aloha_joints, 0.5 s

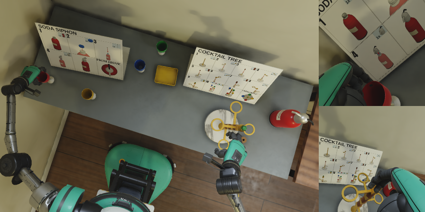R joints 143 72 -108 113 85 -88 67, 461 -300 452, 8 16 -98, 91 -43 1, 58, tips 15 11 124, 24 83 125, 6 84 125, -10 40 66, -21 39 59. L joints 39 70 -34 56 90 -51 -28, 512 617 107, -1 -1 -100, -100 0 1, 34, tips 15 -13 124, 15 -79 126, 7 -44 66, -10 -40 59, -21 -39 53. Torso joints 321. Base. Camera 469 -32 1414, 6 1 -100, 29 -96 1
[0.688, 1.214, -0.589, 0.981, 1.578, -0.891, -0.482, 0.35, 0.015, -0.013, 0.124, 0.015, -0.079, 0.126, 0.007, -0.044, 0.066, -0.010, -0.040, 0.059, -0.021, -0.039, 0.053, 2.501, 1.252, -1.880, 1.970, 1.492, -1.529, 1.170, 0.60, 0.015, 0.011, 0.124, 0.024, 0.083, 0.125, 0.006, 0.084, 0.125, -0.010, 0.040, 0.066, -0.021, 0.039, 0.059, 0.321, 0.000, 0.000, 0.000]

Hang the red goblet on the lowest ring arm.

[0.709, 1.354, -0.556, 1.258, 1.548, -0.997, -0.280, 0.20, 0.015, -0.027, 0.123, 0.016, -0.066, 0.124, 0.007, -0.045, 0.062, -0.010, -0.041, 0.058, -0.021, -0.041, 0.052, 2.501, 1.253, -1.880, 1.970, 1.491, -1.529, 1.169, 0.60, 0.015, 0.011, 0.124, 0.024, 0.084, 0.125, 0.006, 0.084, 0.125, -0.010, 0.040, 0.066, -0.022, 0.039, 0.060, 0.321, 0.000, 0.000, 0.001]
